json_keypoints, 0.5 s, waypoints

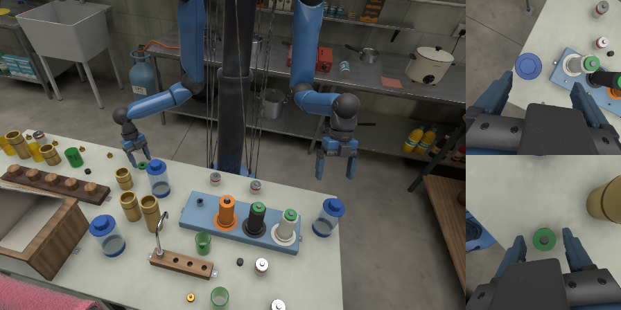R 237 -455 41, 23 19 -95, 65 -76 0, 60. L 584 236 294, 42 -2 -91, -4 -100 0, 94. Base. Camera 1099 -192 925, -70 12 -70, 12 99 6
{"right": {"points": [208.7, -478.0, 155.2, 211.1, -424.4, 40.7, 262.5, -485.3, 41.0]}, "left": {"points": [533.7, 237.9, 402.9, 581.2, 178.7, 293.9, 586.0, 292.6, 293.8]}, "base": [0.0, 0.0, 0.000]}

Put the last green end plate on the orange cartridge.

{"right": {"points": [208.1, -477.4, 131.7, 210.5, -424.0, 17.1, 261.9, -484.9, 17.5]}, "left": {"points": [533.9, 237.7, 402.9, 581.4, 178.6, 293.8, 586.2, 292.5, 293.8]}}
